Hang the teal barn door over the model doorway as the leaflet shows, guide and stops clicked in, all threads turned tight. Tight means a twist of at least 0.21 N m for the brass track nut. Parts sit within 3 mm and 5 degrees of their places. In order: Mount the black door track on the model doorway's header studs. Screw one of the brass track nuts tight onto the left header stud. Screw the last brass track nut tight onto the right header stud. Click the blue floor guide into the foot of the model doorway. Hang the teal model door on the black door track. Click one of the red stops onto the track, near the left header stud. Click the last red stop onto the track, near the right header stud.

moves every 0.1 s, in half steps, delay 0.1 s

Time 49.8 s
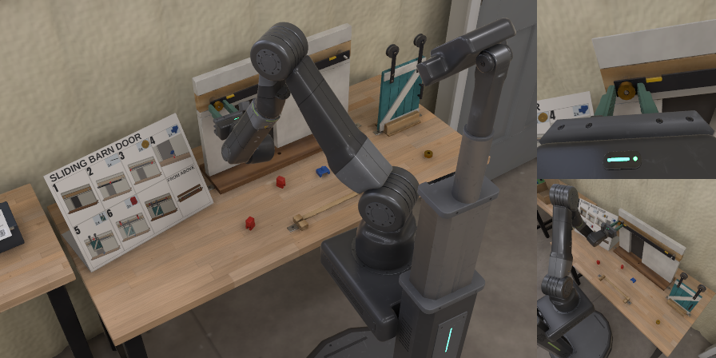C543 R450785638448500586586505551035e498696563

R502496499548500421500
R502498499558500404500
R504498499559500400500
R504498499559500400500
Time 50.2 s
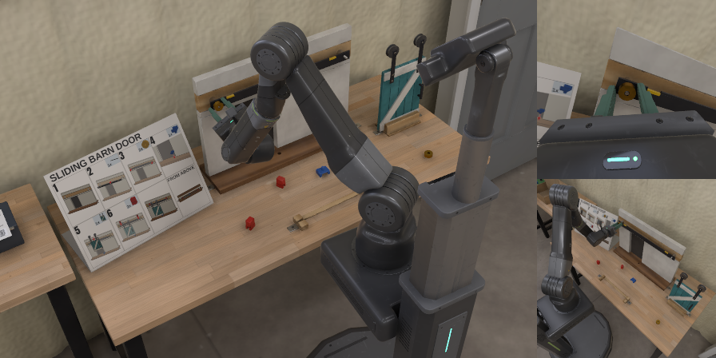C543 R450785638449500586573448544035e498696563

R502498499559500402500
R502498499559500402500
R502498499559500400500
R502498499559498400500
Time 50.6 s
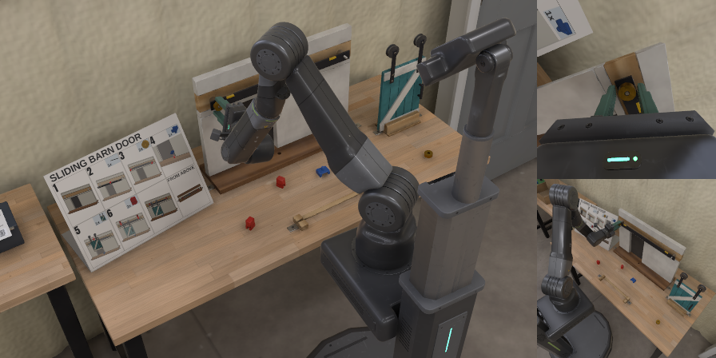C543 R450785638449500586511401507035e498696563

R502498499559498402500
R504498499559500402500
R503498497559500402500
R501498498559500400500
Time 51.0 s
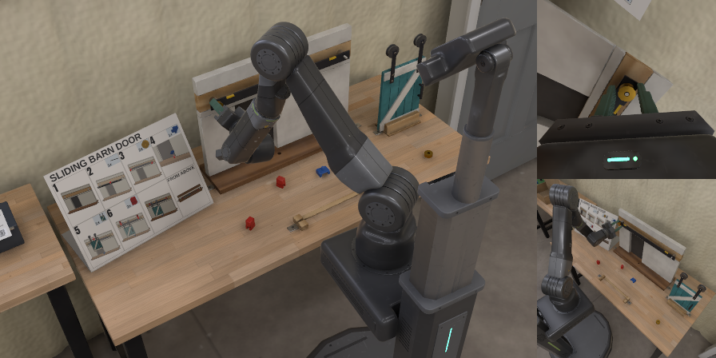C543 R450785638449500586441427465035e498696563

R502498499561500400500
R502498499559500402500
R504500499559500402500
R504498499559500402500
